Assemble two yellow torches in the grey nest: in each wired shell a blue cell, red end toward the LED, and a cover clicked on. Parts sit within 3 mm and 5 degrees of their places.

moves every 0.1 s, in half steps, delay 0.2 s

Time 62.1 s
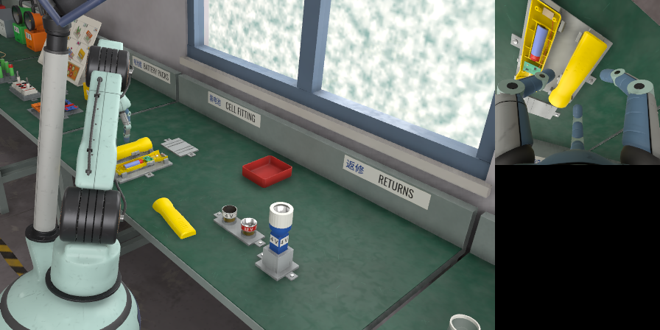C529 R401689635503600499434503575077t500453646i540524647m460524646e418607553

B482483499
B492492500
hold
hold
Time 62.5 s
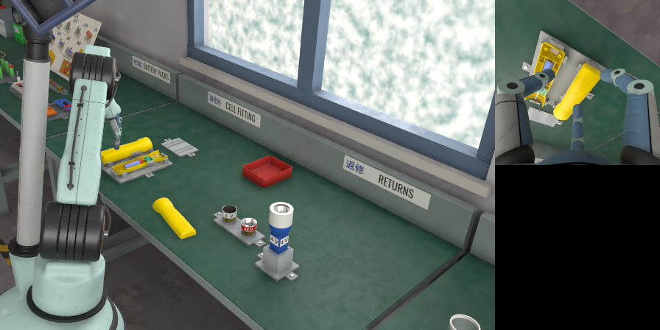C529 R398689623503600500434503575077t500453646i540524647m460524646e415607542

hold
hold
hold
hold
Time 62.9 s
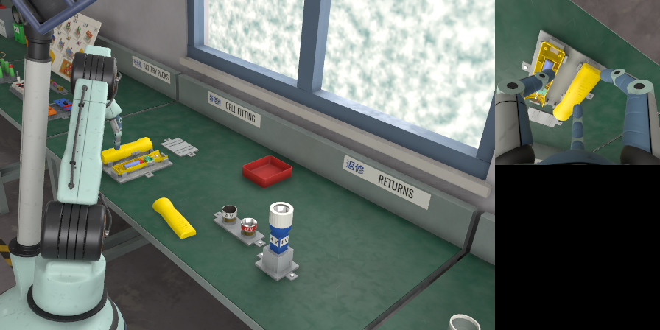C529 R398689624503600499434503575077t500453646i540524647m460524646e415607543

R500480500t500498500i502500500m498501500
R501460497
R512462486
R522476471500498500500
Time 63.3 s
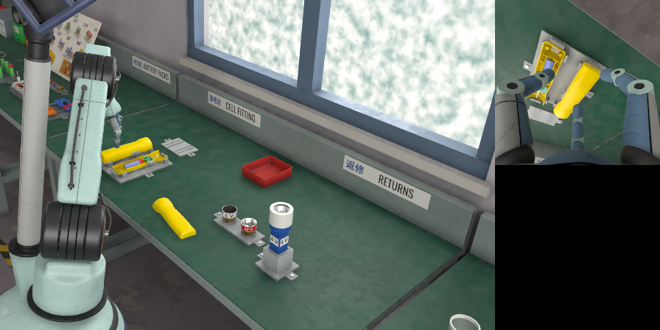C529 R398685624503600499434503575080t500452646i541524647m459524646e415605542

R540488450500488500500
R556496432498476501500
R564502420498464501500
R566506417498456501500
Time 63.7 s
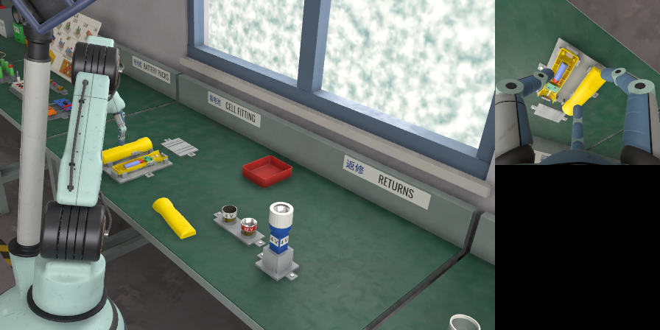C529 R406682614503600500427502568081t500451646i542524647m458525646e421595533

R566506417498450501500
R566508415498444501500
R566508415498440501500
R566508417498438501500
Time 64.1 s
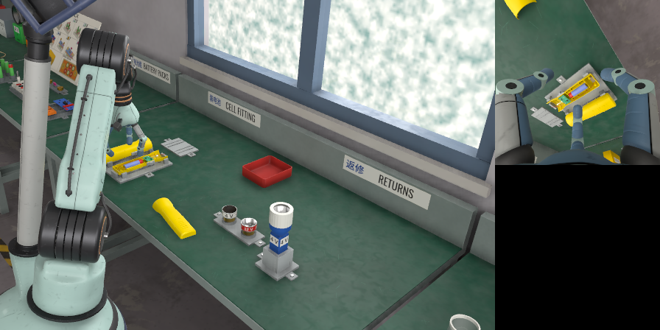C529 R421684595502600500407502536081t500451646i542524647m458525646e430584517

R568508416497438499500
R566506417497440499500
R565506418498442501500
R565508418498446501500
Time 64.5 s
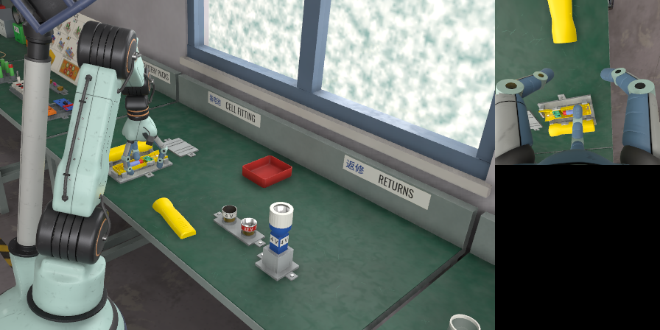C529 R436685577501600501400501490081t500451646i542524647m458525646e436578503

R561510424497454499500
R554510433499462498500
R544516446500472500500
R534522457498480501500
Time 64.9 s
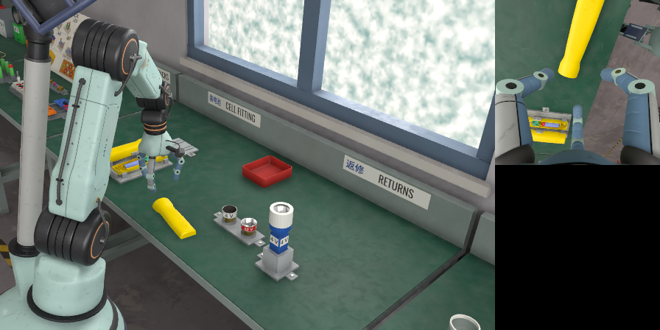C529 R449688560500600500410500456081t500451646i542524647m458525646e438574490

R527532467497486499500
R520538476499492498500
R512538486
R506536493
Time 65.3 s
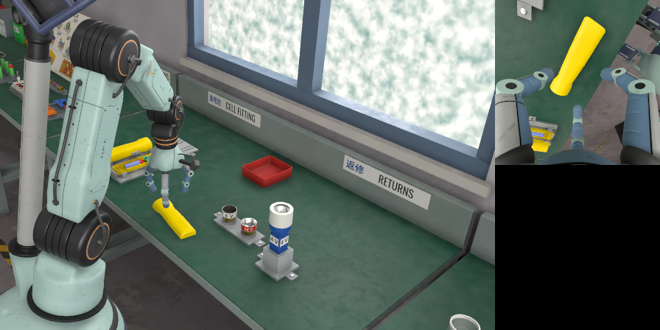C529 R455694552500600500416500446081t500451646i542524647m458525646e439574489

R503528497
R500518500
R498512501
R500508500
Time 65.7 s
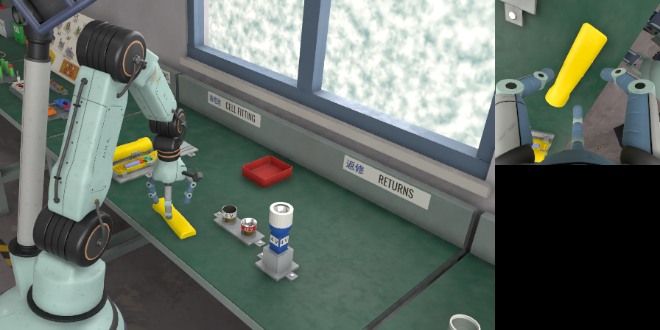C529 R456700551500600500416500446081t500451646i542524647m458525646e440576493

hold
R500500500
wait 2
R501518502
R501534502
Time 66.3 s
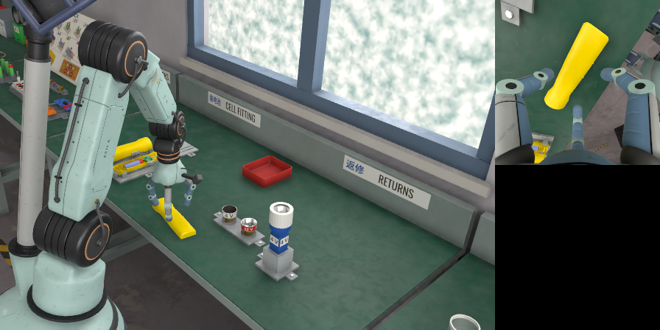C529 R456702551500600500416500446081t500451646i542524647m458525646e441576494

R500536500
R500528500
R500520500
R500512500
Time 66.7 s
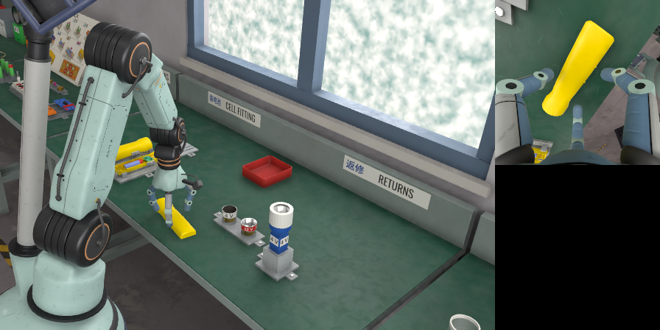C529 R456708551500600500416500446081t500451646i542524647m458525646e443578499

R500508500
R500506500
hold
hold
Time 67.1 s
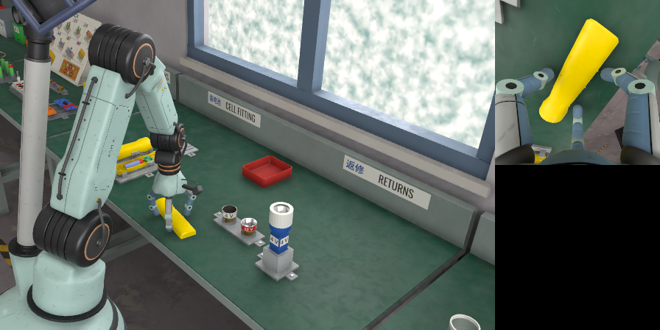C529 R456711552500600500416500446081t500451646i542524647m458525646e443579501

hold
Rt500512500i490494500m510494500
hold
Rt500512500i490494500m510494500
Rt500502500i497499500m503498500
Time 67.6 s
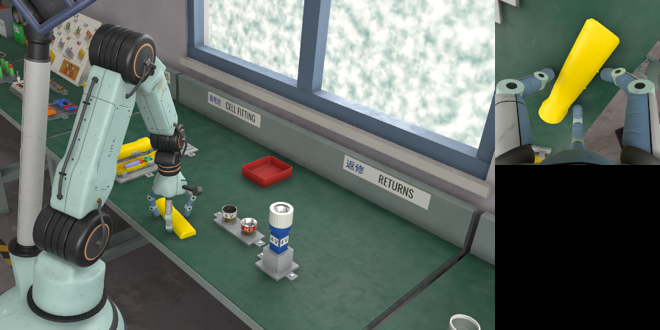C529 R456711552500600500416500446070t500458646i537521647m463522647e443579501

Rt500504499i494496498m505496498
Rt500508498i489493497m510494497
Rt500509498i489493497m511493497
Rt500512497i489492496m511493497
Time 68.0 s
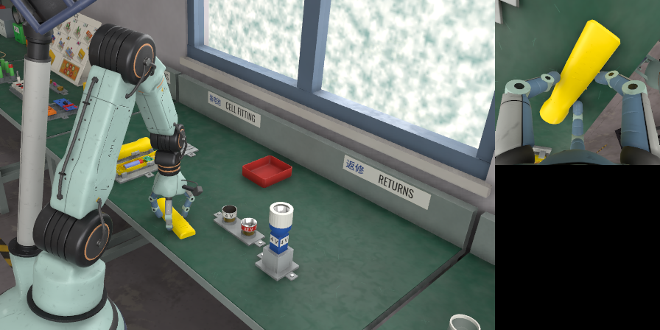C529 R456711552500600500416500446058t500462647i531519646m468519646e443579501

Ri490493497m509493497
hold
Rt500512497
R500488500
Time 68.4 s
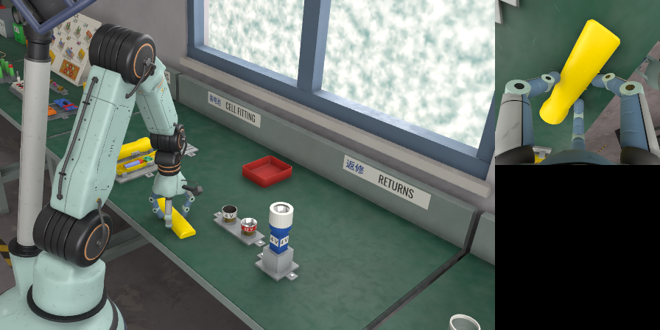C529 R456711552500600500416500446050t500462646i525518645m474518645e443579501

R500464500
R499448503
R498444505
R495448513500506500500
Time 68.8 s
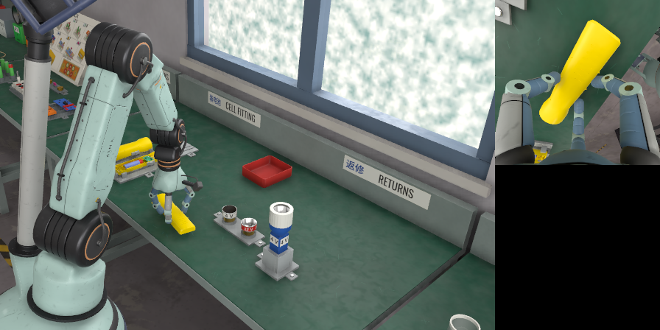C529 R456704552500600500416500446050t500462646i524518645m475518645e441577496

R490454522500512500500
R484464529500518500500
R480472539500520500500
R476480550500526500500
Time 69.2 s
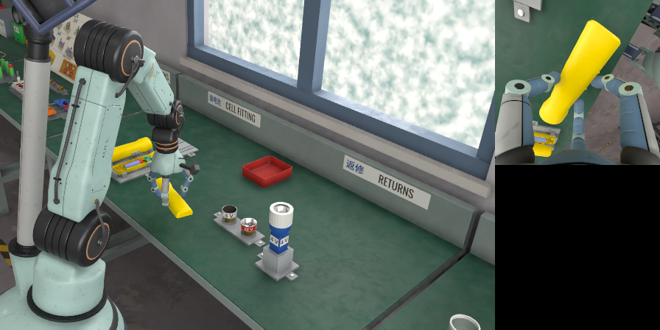C529 R454694556500600500412501453050t500462646i524518645m475518645e439575492

R471490558500532500500
R465494570501540502500i494492498m506493498
R458496584501552502500
R453498592500562500500
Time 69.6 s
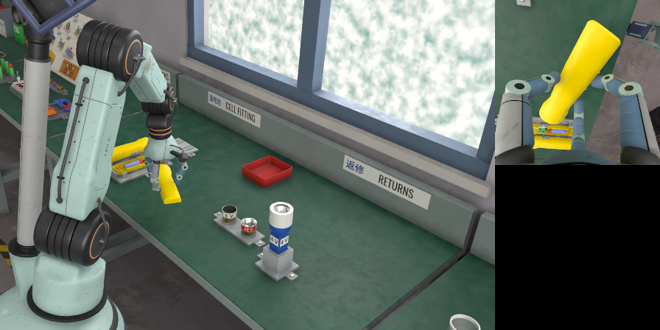C529 R447690569501600500403501476050t500462646i524518645m475518645e439577499

R453498592500564500500
R455496592501564502500
R453496592501564502500
R454496594502562499500
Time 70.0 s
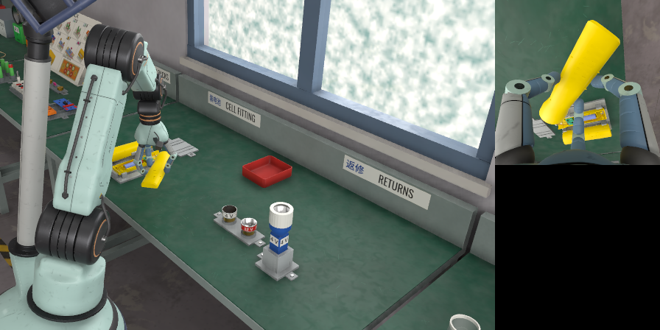C529 R437689589501600499403501524050t500462646i525518645m475518645e436584515

R454498594502558499500
R454498590503550501500
R457500586503542501500
R463504575502530499500
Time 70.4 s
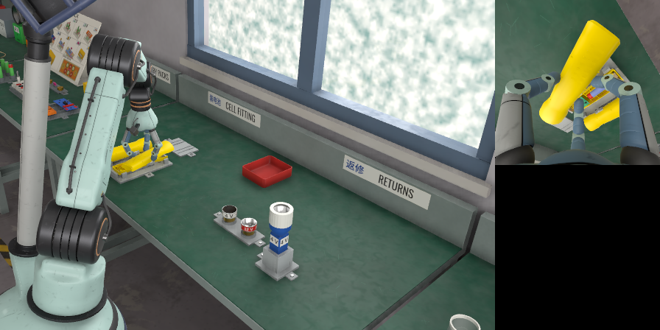C529 R427689610501600499422501563050t500462646i525518645m475518645e431594530

R470512561500518500500
R477518543
R487524525503502501500
R494524511
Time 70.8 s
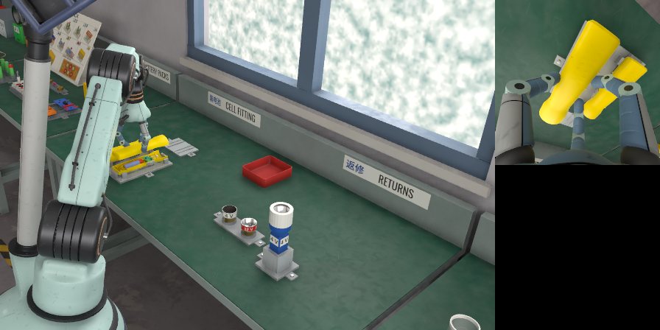C529 R420691623501600498433502574050t500462646i525518645m475518645e426605541

R499520503
R501514502
R500508500
R502504499i494491497
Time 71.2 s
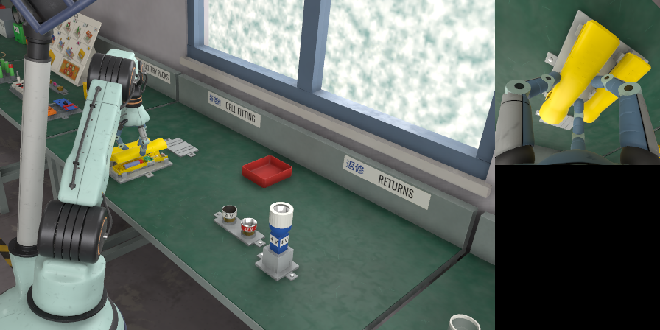C529 R419695625500600499433501574050t500462646i525518645m475518645e426607543

hold
R500500500
Ri494493497
hold
R500508500499500498500
R498522501
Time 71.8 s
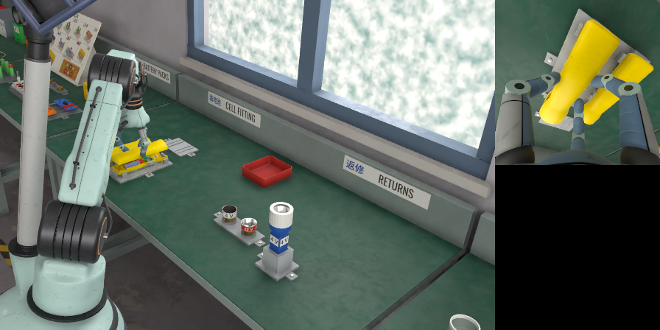C529 R419696625500600500433501574050t500462646i525518645m475518645e426607543

R498526501499500498500
R500522500
R500514500
R500510500
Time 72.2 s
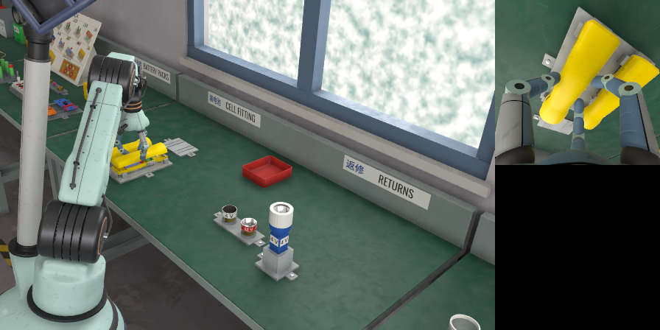C529 R419700625502600499433502574050t500462646i525518645m475518645e425609545

R500506500
hold
hold
R500504500t500515496i492491496m509492496
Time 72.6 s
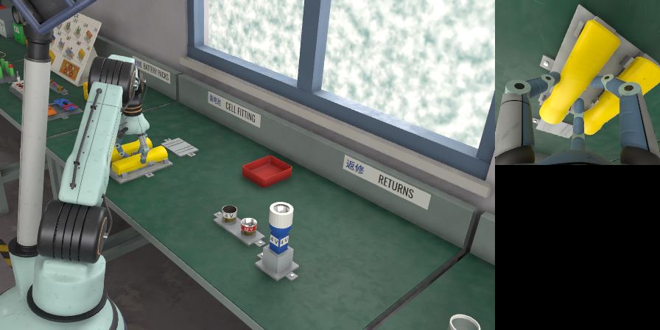C529 R419702625502600499433502574049t500462646i524518645m475518645e425610545

R500508500t500521493i484486492m516487492
R500510500t500522493i483486492m517486492
R500514500t500522493
R500518500i490485494m510486494
R500520500i493485495m507485495
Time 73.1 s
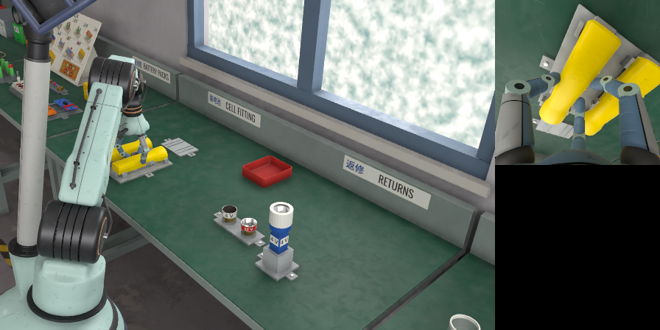C529 R419703625502600499433502574042t500463646i518518643m482517643e425610545

R500524500
R499526498i490486494m510487494
R499526498
hold
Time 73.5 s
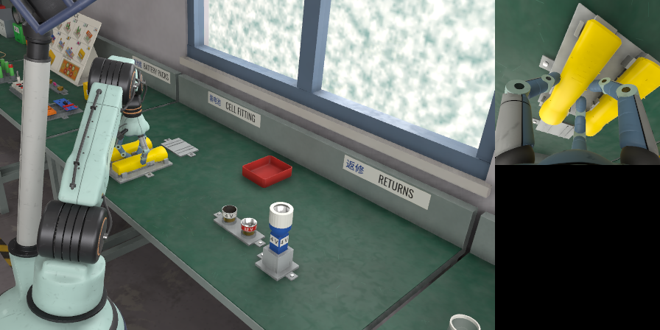C529 R419703625502600499433502574042t500463646i517518643m482518643e425610545

R500524500
hold
R500522500
R500512500
R500500500
R500496500
R500494500
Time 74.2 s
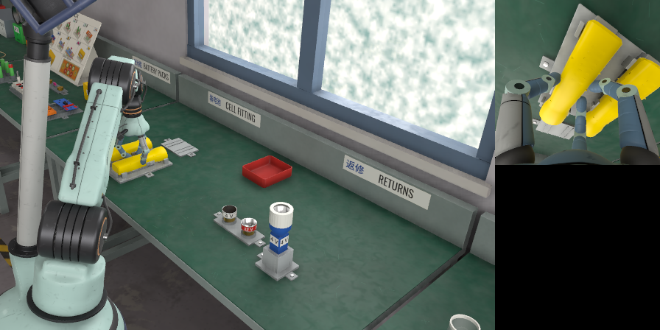C529 R419703625502600499433503574041t500464646i517518643m483518643e425610545

R500492500
hold
hold
hold
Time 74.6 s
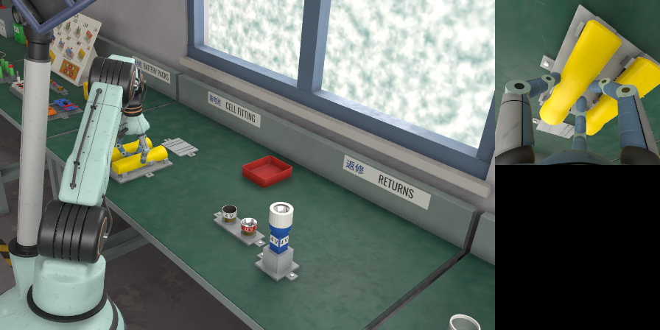C529 R419702625502600499433502574041t500463646i517518643m483518643e426610545

R500500500
R500504500
R500506500
R500506500
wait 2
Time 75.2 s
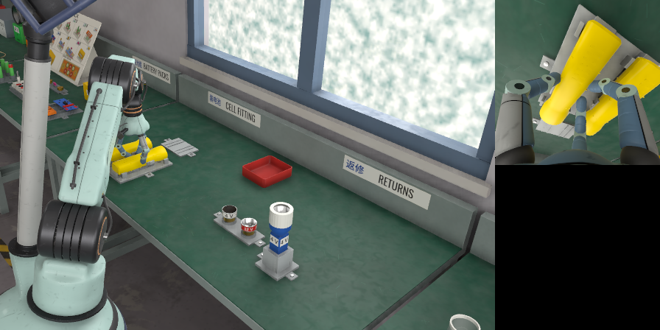C529 R419703625502600499433502574041t500463646i517518643m483518643e426610545

Rt500511497i495493497m505493497
R500500500t500501500i499500500m501500500
R500498500t500498500i502501500m498501500
R500494500t500496500i504502500m496502500
R500474500t500490500i516506502m485506502
R500454500t500478500i529511503m472510503
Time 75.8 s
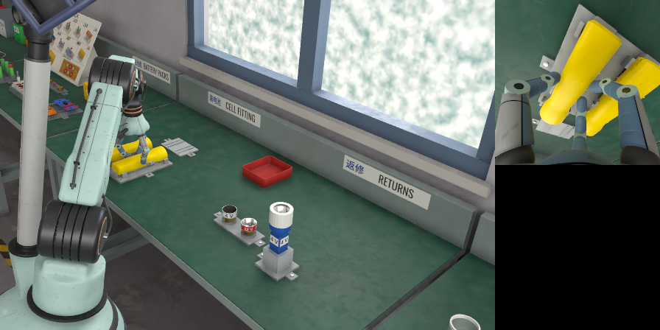C529 R419702625502600499433502574045t500461646i518520643m482519643e426610545

R499440498i528510503m472510503
R500436496t500490500i519506501m481506501
R502438488i509502500
R501446478m496501500
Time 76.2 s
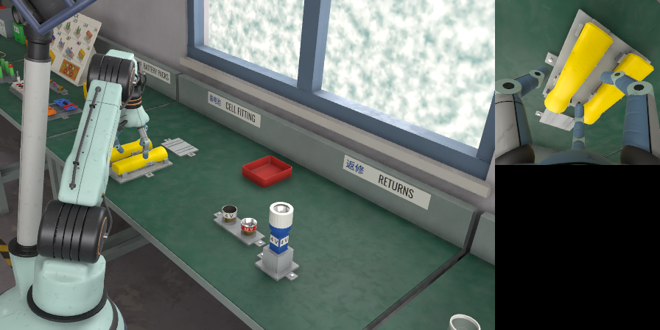C529 R419692625502600499433502574096t500440646i546529647m455529647e425605542

R501454467m498500500
R503460455i501500500
R504460439501500502500m499500500
R504458424
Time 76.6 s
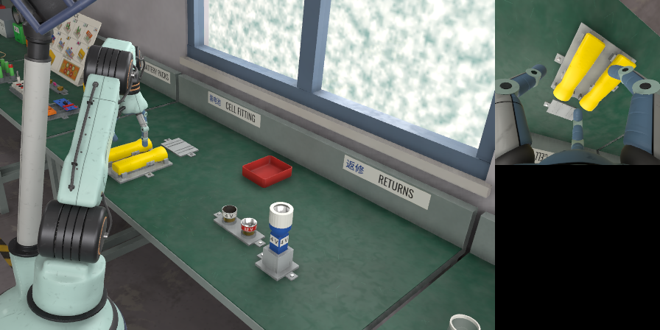C529 R419681619502600499433502574103t500440646i551530647m449530647e427597534

R505458415
R505458415498500501500
R504464429
R504474448
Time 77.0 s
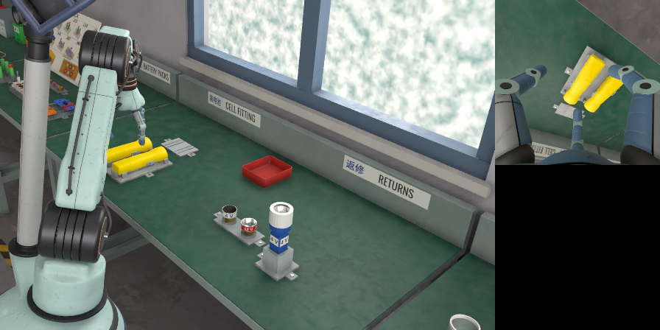C529 R420672602501600500433500574103t500440647i551530647m448530647e429584517

R502486473498500501500
R501496491
R500500500
hold
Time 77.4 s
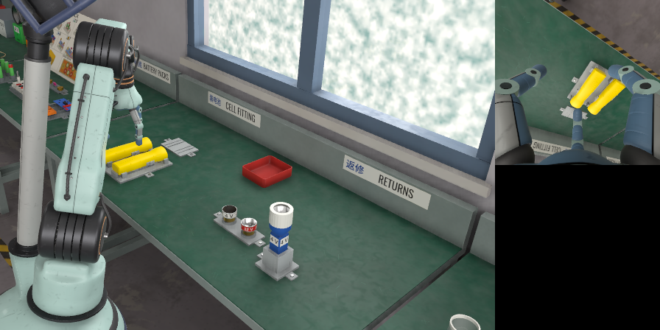C529 R421667592500600500433500574103t500440647i551530647m448530647e430580510

hold
hold
hold
hold
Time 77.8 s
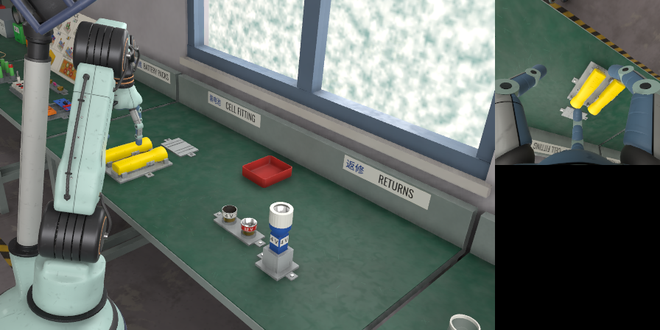C529 R421667593500600500433500574103t500440647i551530647m448530647e430580510

hold
hold
hold
hold
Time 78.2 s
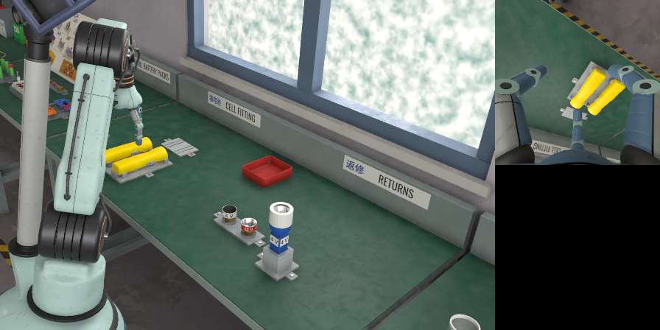C529 R421667593500600500433501574103t500440647i551530647m448530647e430580510

hold
hold
hold
hold
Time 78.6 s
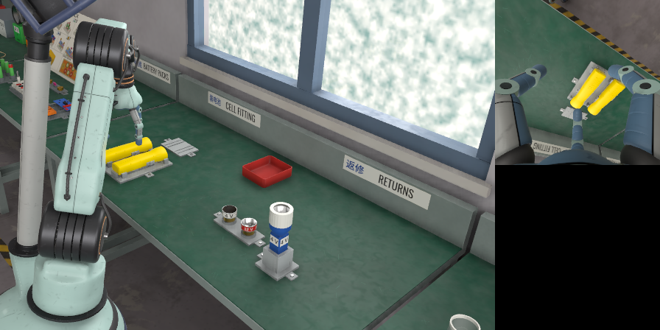C529 R421667593500600500433501574103t500440647i551530647m448530647e430580510

done
